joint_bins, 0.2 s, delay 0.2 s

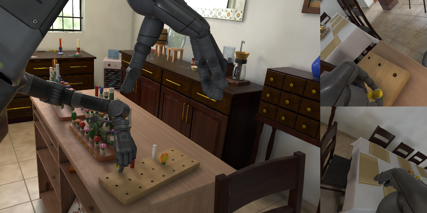R joints 116 54 -62 91 -97 109 -146, 440 -320 534, 0 0 -100, 100 0 0, 96, tips 15 -12 123, 21 106 124, 4 106 125, -13 107 122, -28 104 102. L joints 36 57 -46 99 92 -65 -54, 410 242 50, 0 0 -100, -21 98 0, 9, tips 15 -28 124, 16 -62 126, 7 -44 74, -10 -40 66, -21 -39 60. Torso joints 375. Base. Camera 352 -688 637, 19 92 -34, 98 -17 8

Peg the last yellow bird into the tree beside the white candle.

128 128 128 128 128 128 128 255 128 128 128 128 128 128 128 128 128 128 128 128 128 128 128 133 135 133 139 129 126 148 0 128 123 126 129 134 126 128 128 126 128 128 126 128 128 126 128 128 128 128
